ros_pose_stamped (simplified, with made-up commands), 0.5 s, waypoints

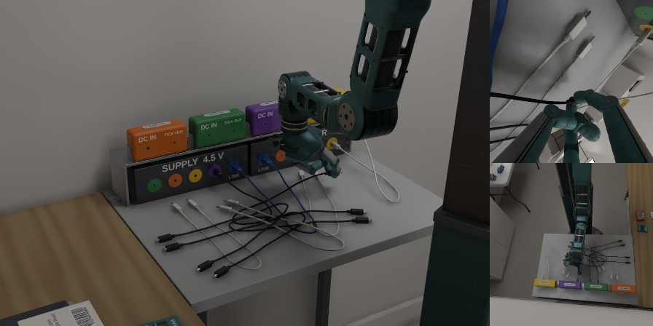R 333 -223 871, -31 -56 -77, -38 -67 64, 21, tips 0 30 106, 11 7 152, -11 7 152. Base. Camera -411 1004 1563, 57 -70 -43, -77 -63 0
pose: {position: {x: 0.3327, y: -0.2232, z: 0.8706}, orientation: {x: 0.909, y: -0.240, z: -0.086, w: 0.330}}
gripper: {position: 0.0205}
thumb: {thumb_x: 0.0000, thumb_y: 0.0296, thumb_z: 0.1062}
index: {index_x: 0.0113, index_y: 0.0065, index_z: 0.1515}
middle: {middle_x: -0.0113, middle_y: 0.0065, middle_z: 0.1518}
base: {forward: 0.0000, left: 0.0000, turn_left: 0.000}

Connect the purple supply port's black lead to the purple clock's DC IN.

pose: {position: {x: 0.3478, y: -0.2096, z: 0.9418}, orientation: {x: 0.938, y: 0.019, z: 0.006, w: 0.346}}
gripper: {position: 0.0059}
thumb: {thumb_x: 0.0000, thumb_y: 0.0295, thumb_z: 0.1062}
index: {index_x: -0.0070, index_y: -0.0041, index_z: 0.1398}
middle: {middle_x: 0.0070, middle_y: -0.0041, middle_z: 0.1406}
